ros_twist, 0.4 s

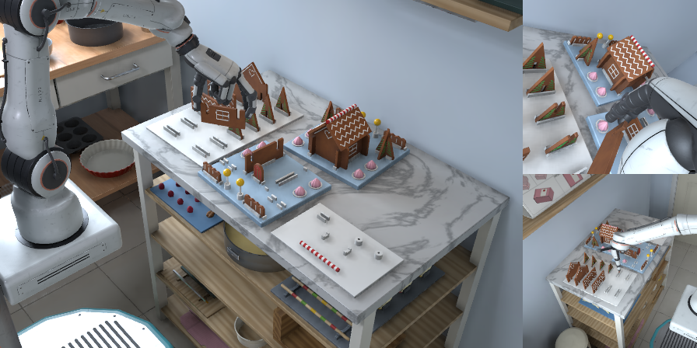R 594 4 129, -1 -1 -100, 62 -79 0, 120, tips 21 -2 177, 33 136 180, 9 143 178, -14 60 80, -31 59 72. Base. Camera -324 -1167 1031, 54 59 -61, 74 -67 1

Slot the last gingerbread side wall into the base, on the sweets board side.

twist: {linear: {x: 0.007, y: -0.177, z: 0.026}, angular: {x: 0.02, y: 0.00, z: 0.69}}
gripper: {position: 0.105}
thumb: {thumb_x: 0.000, thumb_y: 0.000, thumb_z: 0.000}
index: {index_x: 0.000, index_y: 0.000, index_z: 0.000}
middle: {middle_x: 0.000, middle_y: 0.000, middle_z: 0.000}
ring: {ring_x: 0.000, ring_y: 0.000, ring_z: 0.000}
little: {little_x: 0.000, little_y: 0.000, little_z: 0.000}
cmd_vel: {linear: {x: 0.000, y: 0.000}, angular: {z: 0.000}}
